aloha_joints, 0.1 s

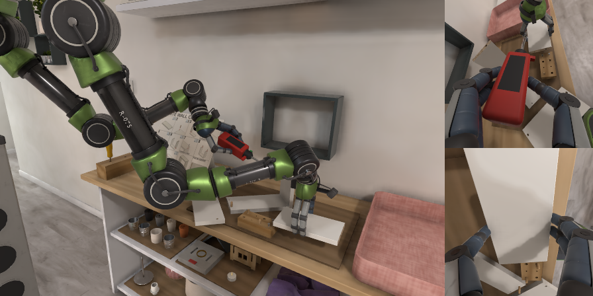R joints 47 17 88 30 -74 130, 492 -587 855, 4 -4 -100, -100 -3 -4, 93, tips 0 -54 145, 12 56 147, -12 56 147. L joints -41 34 83 41 -105 27, 508 -312 1031, 29 -73 -62, -88 5 -47, 35, tips 0 19 141, 12 -33 148, -12 -32 148. Torso joints 633. Base. Camera -253 -790 1314, 79 54 -30, 57 -82 1
[-0.718, 0.585, 1.453, 0.713, -1.840, 0.466, 0.27, 0.000, 0.019, 0.141, 0.012, -0.033, 0.148, -0.012, -0.032, 0.148, 0.824, 0.292, 1.537, 0.526, -1.300, 2.269, 0.74, 0.000, -0.054, 0.145, 0.012, 0.056, 0.147, -0.012, 0.056, 0.147, 0.633, 0.000, 0.000, 0.000]

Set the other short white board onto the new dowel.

[-0.653, 0.485, 1.522, 0.956, -1.676, 0.693, 0.16, 0.000, -0.012, 0.122, 0.012, 0.002, 0.136, -0.012, 0.001, 0.136, 0.808, 0.174, 1.754, 0.614, -1.228, 2.081, 0.62, 0.000, -0.012, 0.139, 0.012, 0.021, 0.144, -0.012, 0.020, 0.144, 0.633, 0.000, 0.000, 0.000]
